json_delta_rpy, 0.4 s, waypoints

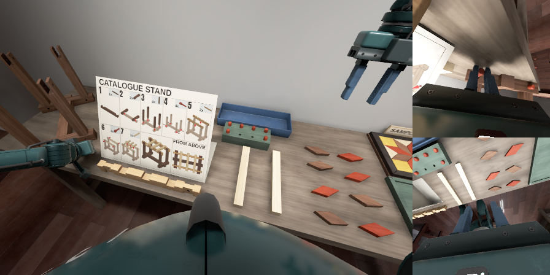R 435 -348 1128, -24 9 -97, -34 -94 0, 43. L 521 474 822, 64 29 -71, -42 91 0, 14. Base. Head 0 48. Camera 108 0 1351, 67 0 -74, 0 -100 0

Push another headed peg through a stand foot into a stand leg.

{"right": {"position": {"x": 0.1, "y": -0.1, "z": -0.1}}, "left": {"position": {"x": 7.5, "y": 3.2, "z": -0.3}, "rotation": {"roll": -0.1, "pitch": -0.1, "yaw": 0.1}, "grip": 0.11}, "base": {"forward": 0.0, "left": 0.2, "turn_left": 0.0}, "head": {"pan": -0.1, "tilt": -0.1}}
